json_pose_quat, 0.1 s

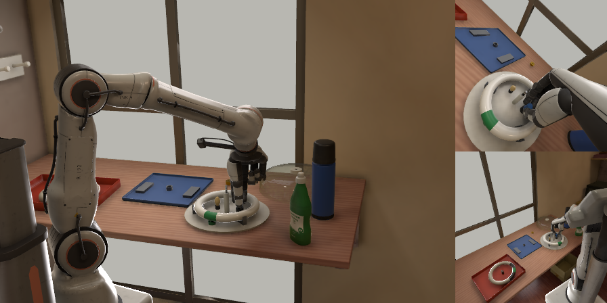R 517 -195 823, -2 2 -100, 93 38 -1, 7, tips 21 50 176, 34 77 178, 9 79 178, -14 57 89, -30 56 80. Base. Camera -749 -806 1433, 85 43 -31, 44 -90 -3
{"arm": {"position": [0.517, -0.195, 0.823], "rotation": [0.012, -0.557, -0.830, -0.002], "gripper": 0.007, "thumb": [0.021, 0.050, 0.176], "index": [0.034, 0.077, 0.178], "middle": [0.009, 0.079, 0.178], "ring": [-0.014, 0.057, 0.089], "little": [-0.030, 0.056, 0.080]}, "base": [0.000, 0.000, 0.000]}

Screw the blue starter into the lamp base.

{"arm": {"position": [0.516, -0.194, 0.823], "rotation": [0.008, -0.664, -0.747, 0.002], "gripper": 0.000, "thumb": [0.023, 0.067, 0.170], "index": [0.032, 0.067, 0.174], "middle": [0.008, 0.069, 0.174], "ring": [-0.014, 0.058, 0.085], "little": [-0.029, 0.057, 0.077]}}
